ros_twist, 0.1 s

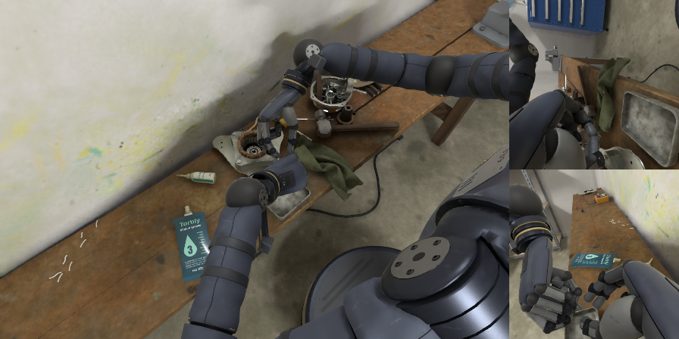R 446 76 141, -67 33 -67, 45 89 0, 18, tips 15 31 124, 23 63 125, 6 63 125, -10 40 66, -22 39 60. L 415 105 97, 58 -29 -76, 46 89 1, 0, tips 18 -40 106, 19 -54 108, 6 -44 65, -10 -42 58, -22 -42 52. Base. Camera 137 405 783, 41 -33 -85, -66 -75 -3

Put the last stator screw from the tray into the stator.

right_twist: {linear: {x: -0.027, y: 0.056, z: -0.030}, angular: {x: 0.00, y: 0.00, z: 0.00}}
right_gripper: {position: 0.017}
right_thumb: {thumb_x: 0.000, thumb_y: 0.000, thumb_z: 0.000}
right_index: {index_x: 0.000, index_y: 0.000, index_z: 0.000}
right_middle: {middle_x: 0.000, middle_y: 0.000, middle_z: 0.000}
right_ring: {ring_x: 0.000, ring_y: 0.000, ring_z: 0.000}
right_little: {little_x: 0.000, little_y: 0.000, little_z: 0.000}
left_twist: {linear: {x: 0.002, y: 0.005, z: 0.004}, angular: {x: 0.00, y: 0.00, z: 0.00}}
left_gripper: {position: 0.000}
left_thumb: {thumb_x: 0.000, thumb_y: 0.000, thumb_z: 0.000}
left_index: {index_x: 0.000, index_y: 0.000, index_z: 0.000}
left_middle: {middle_x: 0.000, middle_y: 0.000, middle_z: 0.000}
left_ring: {ring_x: 0.000, ring_y: 0.000, ring_z: 0.000}
left_little: {little_x: 0.000, little_y: 0.000, little_z: 0.000}
cmd_vel: {linear: {x: 0.000, y: 0.000}, angular: {z: 0.00}}
